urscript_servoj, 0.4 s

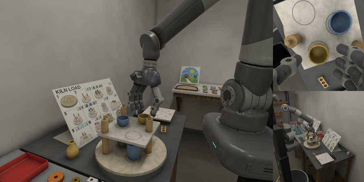R joints 76 -11 58 133 2 60 -8, 410 -65 208, 7 6 -100, 79 -61 2, 71, tips 0 -48 176, 30 45 178, 0 46 178, -30 45 178. Torso joints 767. Base. Camera 357 562 441, 14 -96 -24, -99 -15 2
servoj([1.3311, -0.1887, 1.0108, 2.3187, 0.0272, 1.0476, -0.1431])
rq_move(137)
set_thumb([0.000, -0.048, 0.176])
set_index([0.030, 0.045, 0.178])
set_middle([0.000, 0.046, 0.178])
set_ring([-0.030, 0.045, 0.178])
set_torso([0.767])
set_base([0.000, 0.000, 0.0000])

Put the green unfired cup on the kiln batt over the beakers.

servoj([1.3315, -0.1887, 1.0065, 2.3196, 0.0277, 1.0473, -0.1481])
rq_move(136)
set_base([-0.015, 0.001, -0.0935])
